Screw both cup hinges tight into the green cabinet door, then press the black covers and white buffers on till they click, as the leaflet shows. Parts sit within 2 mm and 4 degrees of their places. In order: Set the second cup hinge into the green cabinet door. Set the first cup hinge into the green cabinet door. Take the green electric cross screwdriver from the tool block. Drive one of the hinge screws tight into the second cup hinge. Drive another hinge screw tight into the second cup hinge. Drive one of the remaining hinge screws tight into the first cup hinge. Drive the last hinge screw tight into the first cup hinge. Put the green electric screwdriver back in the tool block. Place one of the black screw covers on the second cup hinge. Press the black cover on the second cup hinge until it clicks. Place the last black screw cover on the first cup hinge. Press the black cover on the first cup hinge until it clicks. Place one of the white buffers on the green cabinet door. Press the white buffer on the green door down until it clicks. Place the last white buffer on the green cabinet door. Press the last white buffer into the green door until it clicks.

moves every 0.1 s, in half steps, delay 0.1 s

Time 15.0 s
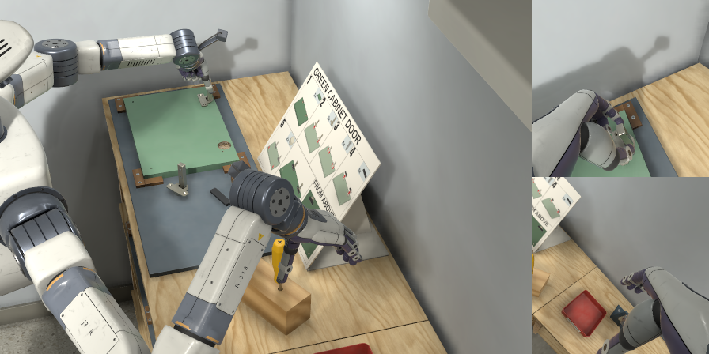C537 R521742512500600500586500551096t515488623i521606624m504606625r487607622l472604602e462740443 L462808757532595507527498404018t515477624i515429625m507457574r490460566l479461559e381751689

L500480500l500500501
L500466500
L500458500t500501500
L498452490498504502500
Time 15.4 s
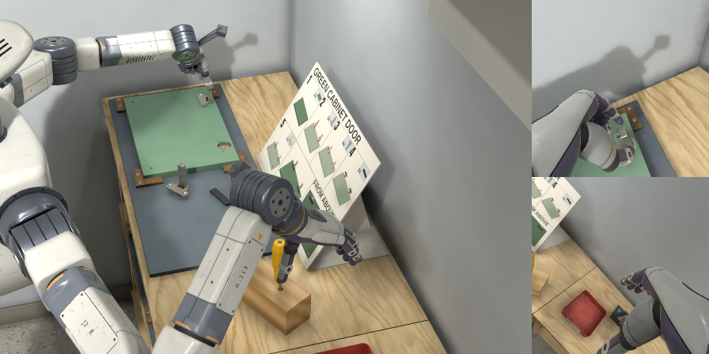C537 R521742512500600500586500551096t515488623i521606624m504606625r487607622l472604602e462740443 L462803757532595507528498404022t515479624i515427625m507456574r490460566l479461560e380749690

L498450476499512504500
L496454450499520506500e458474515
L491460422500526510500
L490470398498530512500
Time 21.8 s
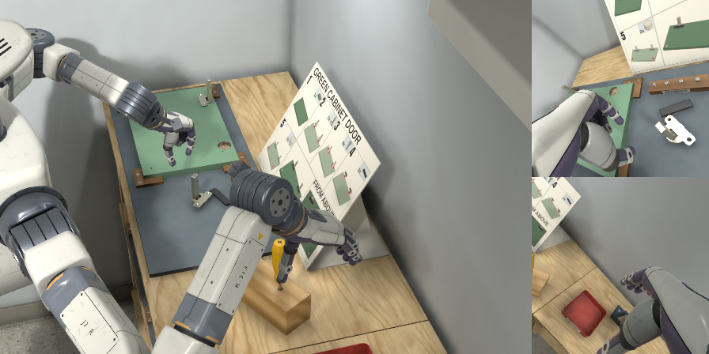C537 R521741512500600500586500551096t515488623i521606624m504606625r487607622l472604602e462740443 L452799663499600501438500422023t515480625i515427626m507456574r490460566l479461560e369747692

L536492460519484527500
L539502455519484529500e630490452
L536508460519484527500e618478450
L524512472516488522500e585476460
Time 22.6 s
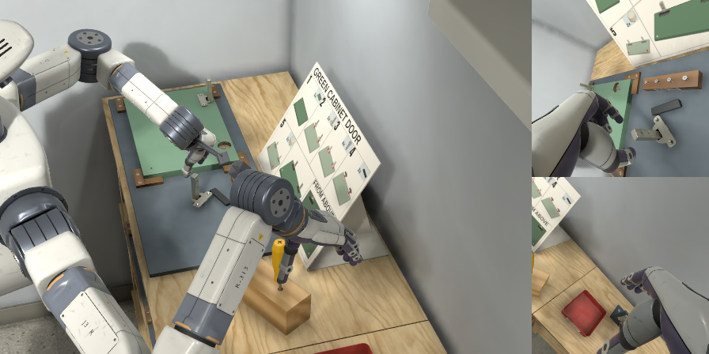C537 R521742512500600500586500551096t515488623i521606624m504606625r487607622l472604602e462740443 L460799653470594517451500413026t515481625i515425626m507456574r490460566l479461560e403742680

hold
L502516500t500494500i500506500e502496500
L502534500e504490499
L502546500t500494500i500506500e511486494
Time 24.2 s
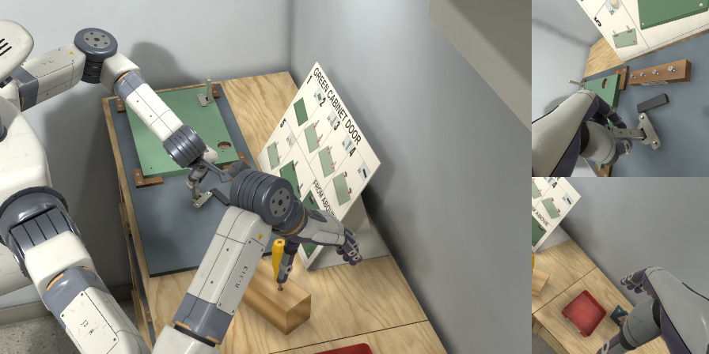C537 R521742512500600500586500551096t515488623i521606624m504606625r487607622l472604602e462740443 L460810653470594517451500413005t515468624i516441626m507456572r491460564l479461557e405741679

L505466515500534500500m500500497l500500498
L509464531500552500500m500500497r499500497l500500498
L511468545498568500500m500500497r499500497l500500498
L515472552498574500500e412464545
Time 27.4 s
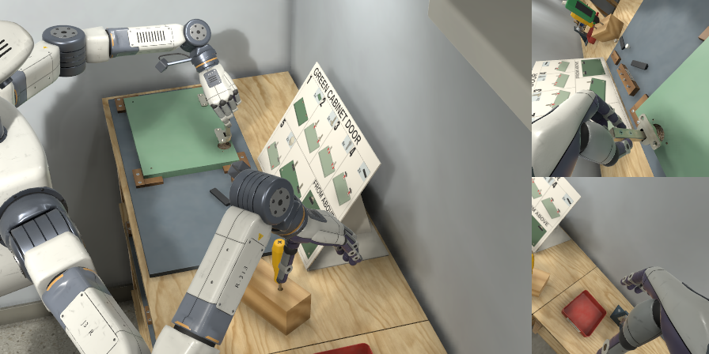C537 R521741512500600500586500551096t515488623i521606624m504606625r487607622l472604602e462740443 L477802704531595509473500596005t515468624i516441625m507455563r490458556l478458551e388744688

L502532500
L500528500
L500524500
L500516500e508500497
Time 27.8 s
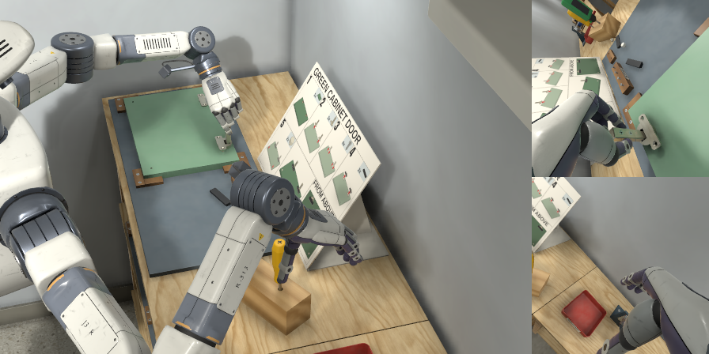C537 R521742512500600500586500551096t515488623i521606624m504606625r487607622l472604602e462740443 L477807704529595507473501596005t515468624i516441625m507455563r490458556l478458551e391746686

hold
hold
hold
hold
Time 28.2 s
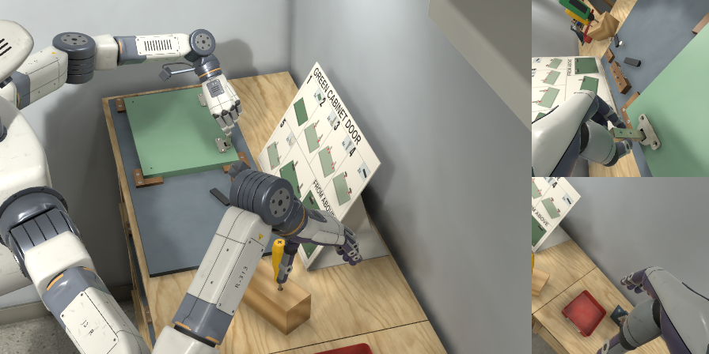C537 R521742512500600500586500551096t515488623i521606624m504606625r487607622l472604602e462740443 L477809704529595507473501596005t515468624i516441625m507455563r490458556l478458551e392746686

Lt501495499i501505499
Lt500499500i500501500
Lt500502500i500498500
Lt500504500i499496500
Lt500509500i499489500m500500502r500501502l500501501
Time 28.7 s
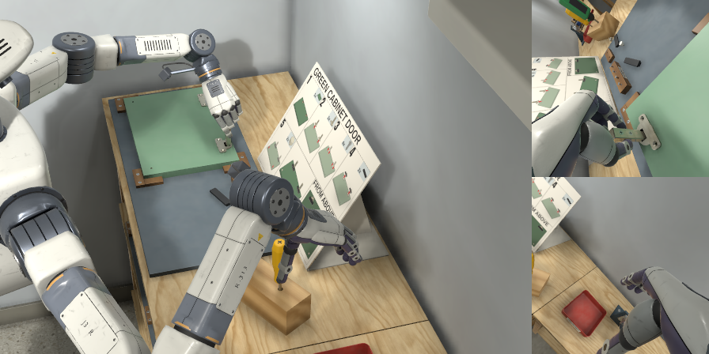C537 R521742512500600500586500551096t515488623i521606624m504606625r487607622l472604602e462740443 L477809704529595507473501596008t515470624i516440626m507455563r490458556l478458551e392746686

Lt500509500i499490500m500502504r500501504
Lt500504500m499501508l501502505
Li500498500m499500505r500501506l500500504
Lm500500503l500501503
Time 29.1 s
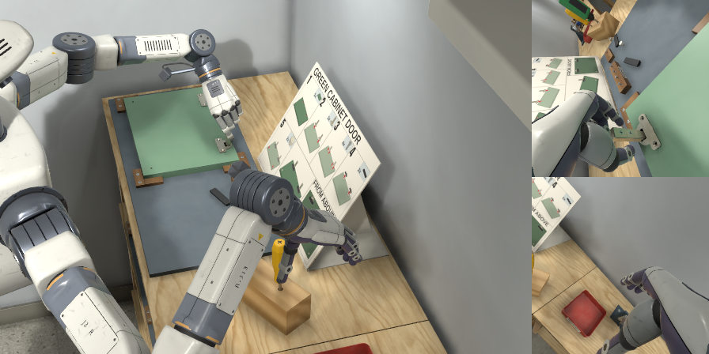C537 R521742512500600500586500551096t515488623i521606624m504606625r487607622l472604602e462740443 L477809704529595507473501596020t515478624i515429626m506456569r490459560l478460554e392746686

Lm500500502r500501505l500500502
Lm500500502r500500502
L500498500m500500502r500500502l501500502
Lm500500502
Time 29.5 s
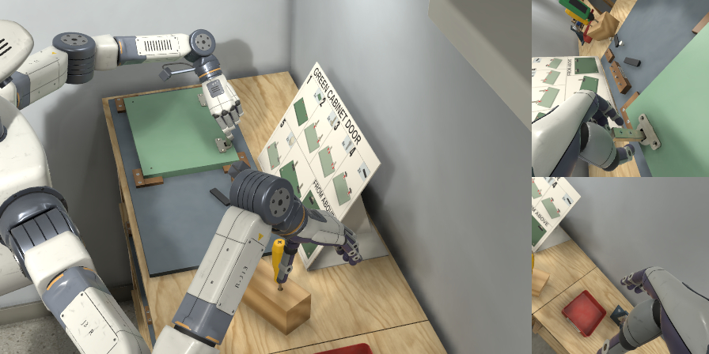C537 R521742512500600500586500551096t515488623i521606624m504606625r487607622l472604602e462740443 L477809704529595507473501596019t515477624i515429626m506456571r490460565l478460557e392746686

Lm500500502l500500502
L500498500m500500502
hold
Ll501501501
L500498500
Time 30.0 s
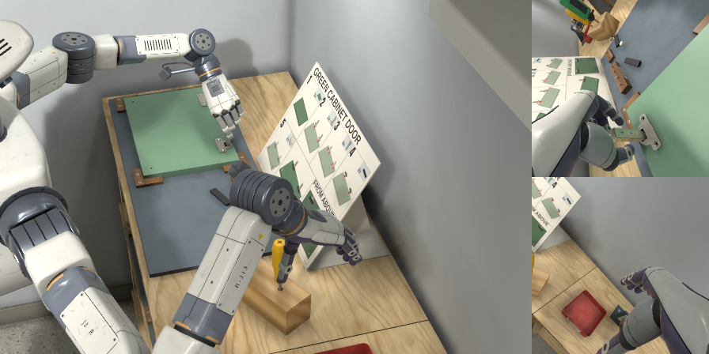C537 R521742512500600500586500551096t515488623i521606624m504606625r487607622l472604602e462740443 L477808703529595507473501596019t515477624i515429626m506457574r490460566l478461559e392746686

L500482500
L500460500
L498440502
L498432500
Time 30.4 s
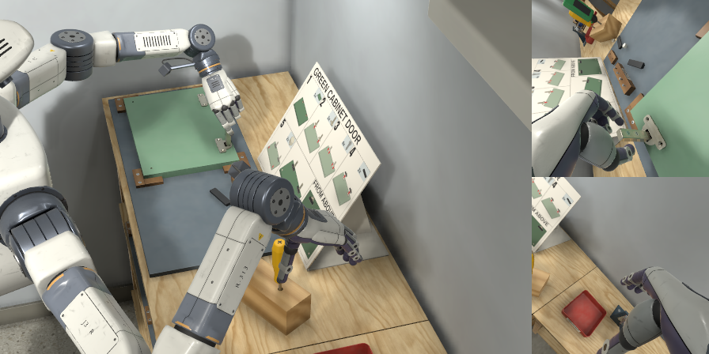C537 R521742512500600500586500551096t515488623i521606624m504606625r487607622l472604602e462740443 L477804704529595507473501596019t515477624i515429626m506457574r490460566l479461560e391744686

L500442500
L502456500
L500478500
hold
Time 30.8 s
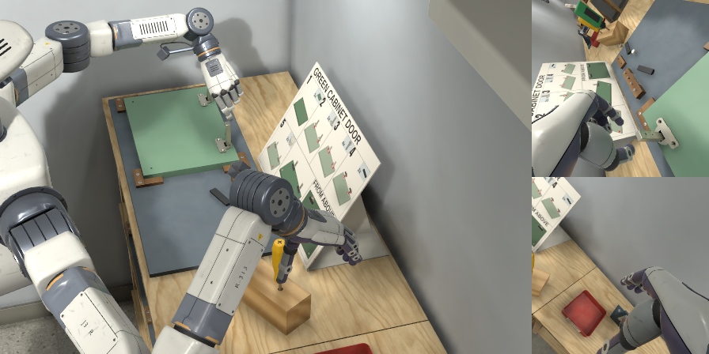C537 R521742512500600500586500551096t515488623i521606624m504606625r487607622l472604602e462740443 L477793704529595507473501596019t515477624i515429626m506457574r490460566l479461560e390740687

hold
L500500500
hold
Li500499500m500500501
Lt500507502i501491502m499500508r499500503
Lt499519502i501480501m498488533r499499523l501502511
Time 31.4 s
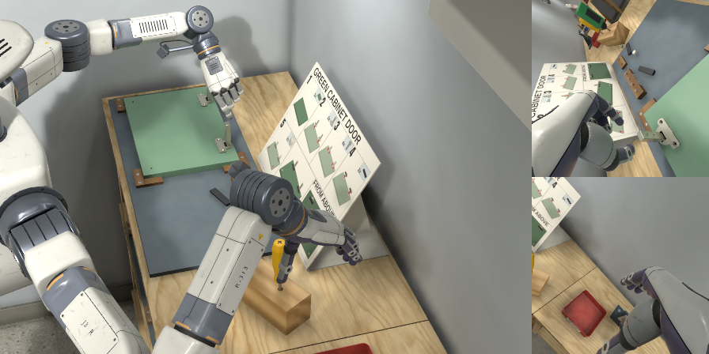C537 R521742512500600500586500551096t515488623i521606624m504606625r487607622l472604602e462740443 L477793704529595507473501596020t515477624i515428626m506457574r490460566l479461560e389739688

Lt500529500i502472499m497459548r497477549l499492535
Lt500528497i504478498m498445540r496450552l494464547
Li505484497m499453519r498437532l490436531
Lm500472503r500454508l493443508
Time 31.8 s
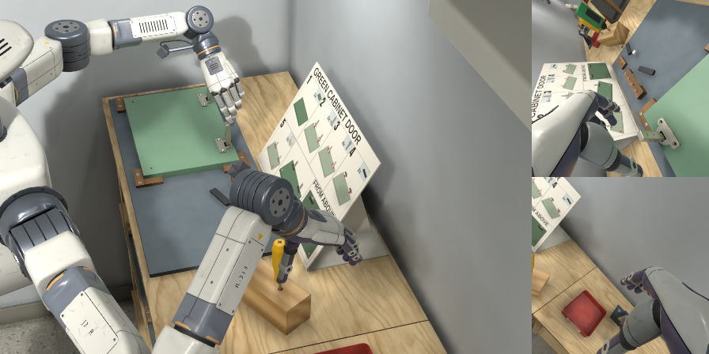C537 R521742512500600500586500551096t515488623i521606624m504606625r487607622l472604602e462740443 L477793704529595507473501596086t515507625i518399626m503413625r487428620l476443604e389739688

Lm501487500r501481499l499472497
Lr500492498l502491496
Lr500496499l501497499
L501496496t500491501i500506501m500507500r500505499l500501501
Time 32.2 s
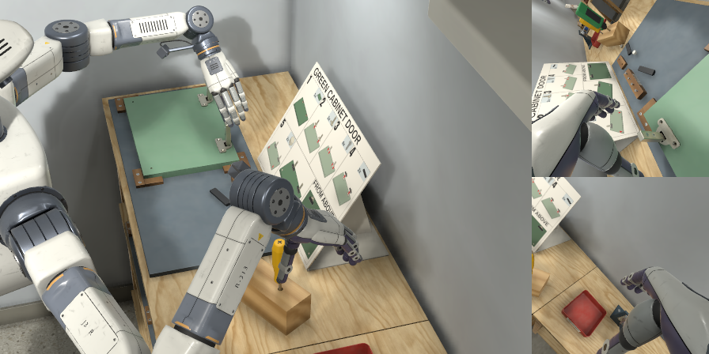C537 R521742512500600500586500551096t515488623i521606624m504606625r487607622l472604602e462740443 L477793704529595507473501596096t515512623i521394624m504394625r487395622l473399604e389739688

L501482480502506498500i500512501m500511500r500511500l500506503
L501468455501514494500t500492501i500507501r500505500l500506503e477480510
L502460425502522489500t500496500i500505500r500504500l500502501
L503458404502528489500t500495501i500501500m499500500r500502500l500501500
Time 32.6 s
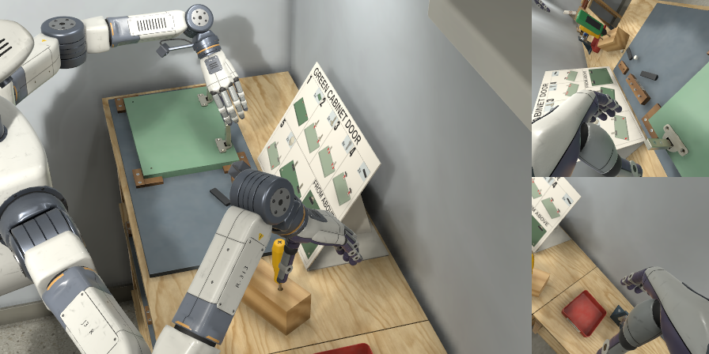C537 R521742512500600500586500551096t515488623i521606624m504606625r487607622l472604602e462740443 L478788696533594506481501598083t515503624i521404626m504405625r487402622l472404606e386736689

L505462392502530488500t500491501i500504501m500501500
L506464390500530488500t500499500i500501500m500501500
L508468385500530486500e498492502
L506472388500530486500t500504499e502492500
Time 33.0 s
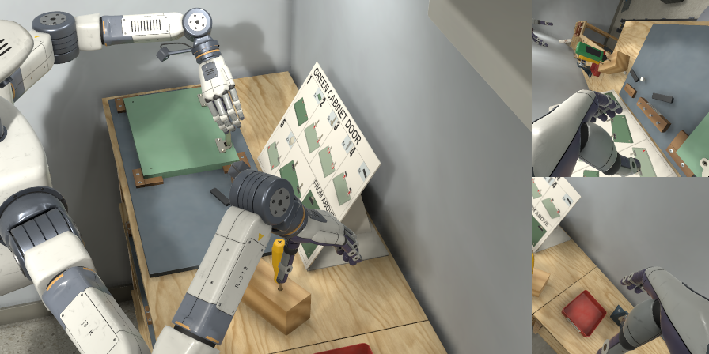C537 R521742512500600500586500551096t515488623i521606624m504606625r487607622l472604602e462740443 L479782677540592501498500600076t515497625i521407626m504405625r487405621l472404606e383736690

L506474386498530486500e510492498
L506476388498530488500t500501500
L506478386498532488500
L508478387496532487500
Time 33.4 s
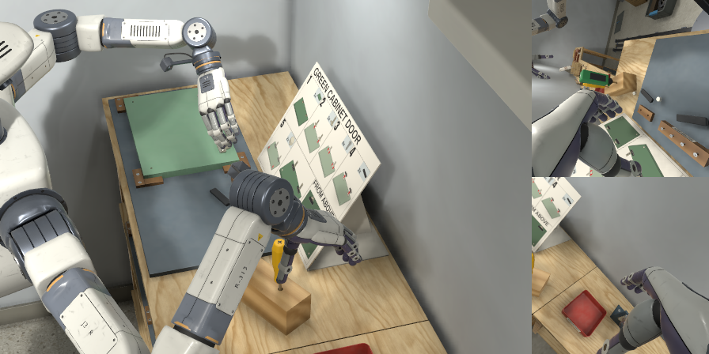C537 R521742512500600500586500551096t515488623i521606624m504606625r487607622l472604602e462740443 L480776652548587490521499598080t515501624i521406626m504406625r487405621l472404606e386734689

L506482388496530487500e534506486
L508484385494530487500e538502484
L508486385494530487500e541500481
L507492383494530489500
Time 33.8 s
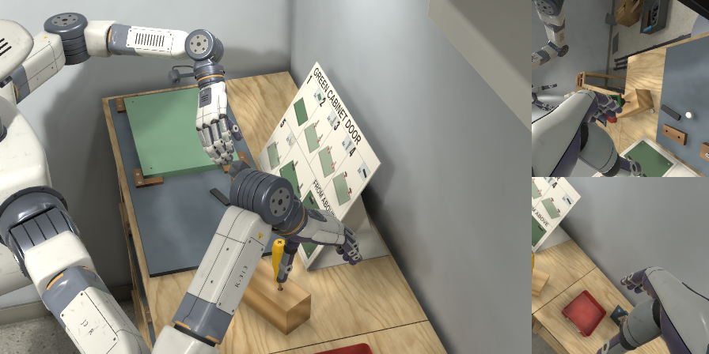C537 R521741512500600500586500551096t515488623i521606624m504606625r487607622l472604602e462740443 L482772630552582477540500592080t515501624i521406626m504406625r487405621l472404606e393735686

L508494385494530489500
L508498385494530489500
L508504385492530487500e559520462
L508512389492530489500e560516458
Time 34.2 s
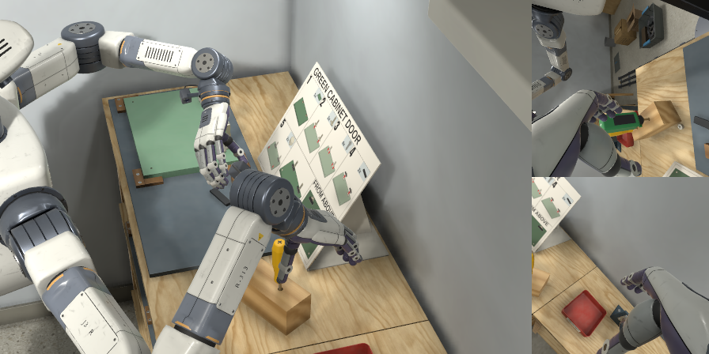C537 R521742512500600500586500551096t515488623i521606624m504606625r487607622l472604602e462740443 L483772607553577464558499582080t515501624i521406626m504406625r487405621l472404606e404738680

L507524404492528491500
L505536420492524491500
L504540449495518493500
L502536475495512495500
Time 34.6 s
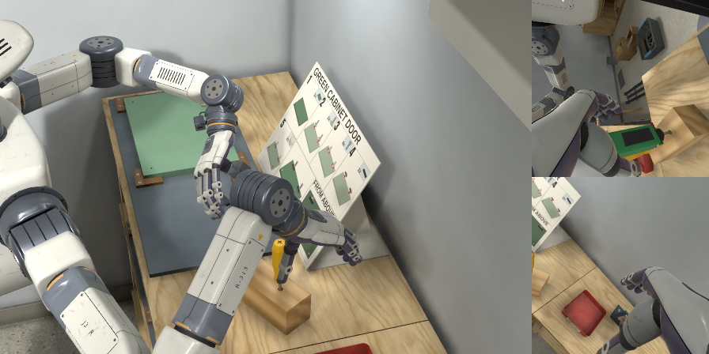C537 R521742512500600500586500551096t515488623i521606624m504606625r487607622l472604602e462740443 L484776591550572453569499572080t515501624i521406626m504406625r487405621l472404606e411742674

L501522494
hold
hold
L502502498t500499500m500501500r500501500l500504502
L510514488t500488500i500511500m500512500r500512500l500520503
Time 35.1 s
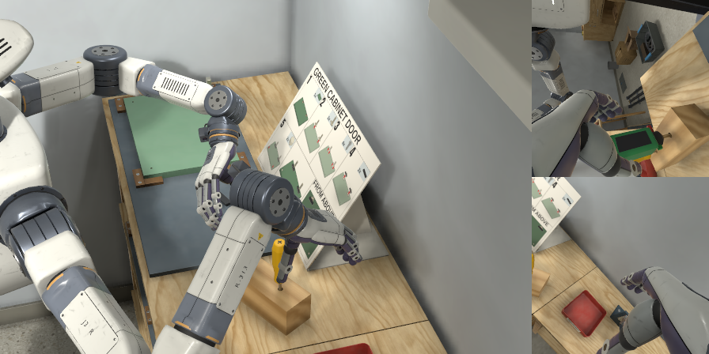C537 R521742512500600500586500551096t515488623i521606624m504606625r487607622l472604602e462741443 L484780589549571450572499569080t515501624i521406626m504406625r487405621l472404606e413746672

L521530478r500512500e521510478
L528542473t500489500i500511500m500512500r500512500e526516471
L530542473498500500500t500490500i500511500m500512500r500512500l500509500e525518470
L528538475t500490500i500512500m500512500r500512500l500505500
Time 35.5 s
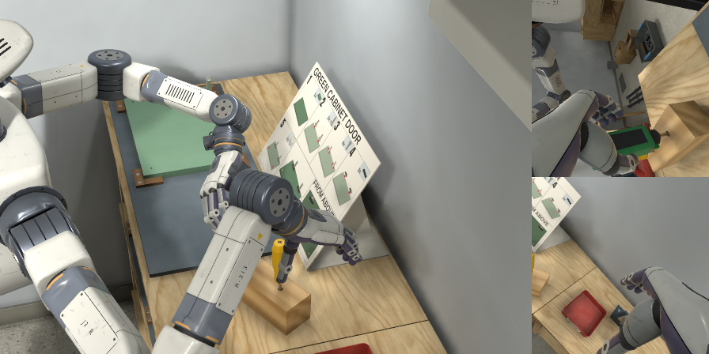C537 R521742512500600500586500551096t515488623i521606624m504606625r487607622l472604602e462740443 L488786585549571450572499569055t515489625i521418626m504419626r487418622l472424609e417749667

L523530478t500490500i500512500m500512500r500512500l500505500
L512520486t500490500i500506500m500506500r500505500
L505508495t500500499i500501500m500501500r500506500l501500500
L504500499t502484497i500507498m500503498r500502500l500501500
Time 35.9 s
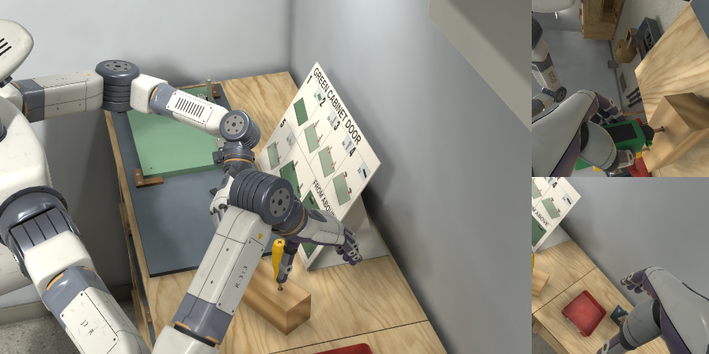C537 R521741512500600500586500551096t515488623i521606624m504606625r487607622l472604602e462741443 L492790582549571449572500569038t514482625i521429626m504429626r487429622l472429609e419751664

L504496497t503469491i500515496m500507497r500504499l500502500
Lt504459485i500521493m500510496r501505499
L500496498t503460486l500502500
Lt503460485i499523493m500512496l501503500
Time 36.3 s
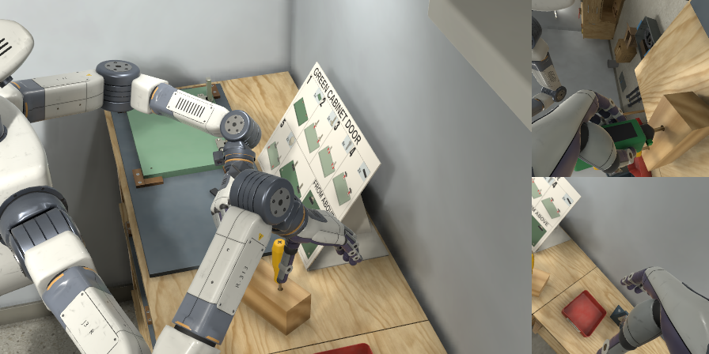C537 R521742512500600500586500551096t515488623i521606624m504606625r487607622l472604602e462741443 L492790582549571449572500570036t516480624i521429625m504430625r487430622l472430609e420751664

Lt502460485r500506498
hold
L500488498
L500474498t502461486i499522493m501511497
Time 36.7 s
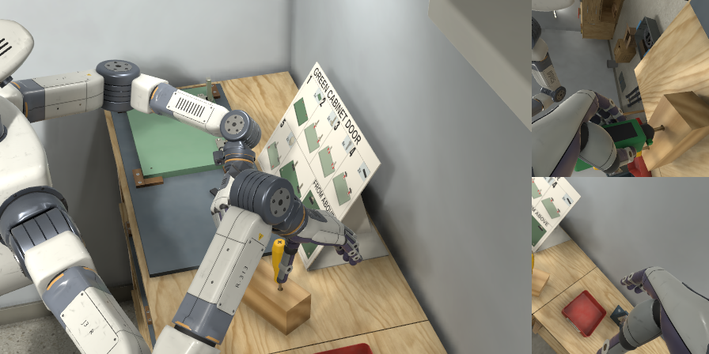C537 R521742512500600500586500551096t515488623i521606624m504606625r487607622l472604602e462741443 L492790582549571450572500570036t516480624i521429625m504430625r487431621l473431610e420751664

L500456498t501463487i499521494r501504499
L498444498t500465488i499520494m501510497
L498434500t500466489i500519495e503466506
L498428500t500468490i500518495m500509497r500504499e503460506
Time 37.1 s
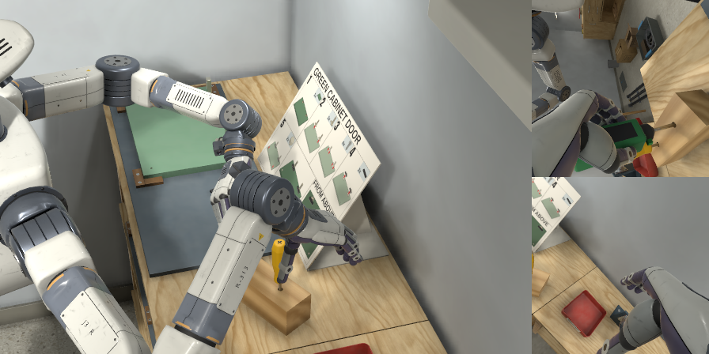C537 R521742512500600500586500551096t515488623i521606624m504606625r487607622l472604602e462740443 L492782582549571449572499570036t516480624i520429625m504430625r488431622l473431610e420748664

L496434511498494500500t499469490e494460515
L493448532498486500500t499469491i499517495
L490466562500476500500t499470491
L487480593500470500500
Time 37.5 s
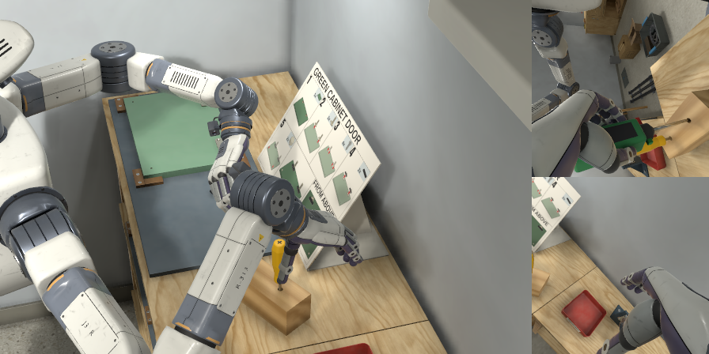C537 R521742512500600500586500551096t515488623i521606624m504606625r487607622l472604602e462741443 L491771585552571452568500573036t516481624i521429626m504430625r487431622l473432610e419741667

L483488610500464498500e418492570
L483496620498460498500e408494570
L481500619500460498500t498467490i500518495e409490561
L482504616500460498500e413496551
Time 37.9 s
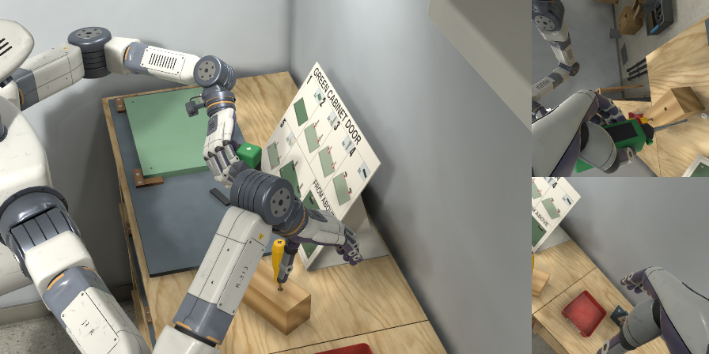C537 R521741512500600500586500551096t515488623i521606624m504606625r487607622l472604602e462741443 L489769610564570468545500589036t516481624i521429625m504430625r487431622l473432610e400739682

L482506616500462498500e412494545
L484508616500460500500
L484510616500460500500
L484512616500460500500
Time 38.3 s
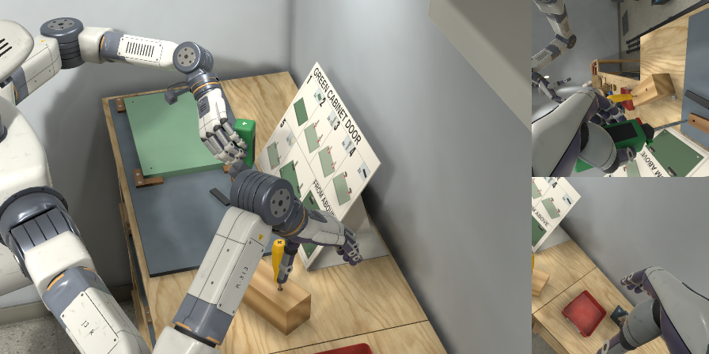C537 R521742512500600500586500551096t515488623i521606624m504606625r487607622l472604602e462741443 L486770630570570483524500597036t516481624i521429625m504430625r487431622l473432610e388738688

L482516616500460498500t498468490e428500520
L484518616502460498500e432498515
L485522608502462498500e439498512
L488526599502466500500e449502508
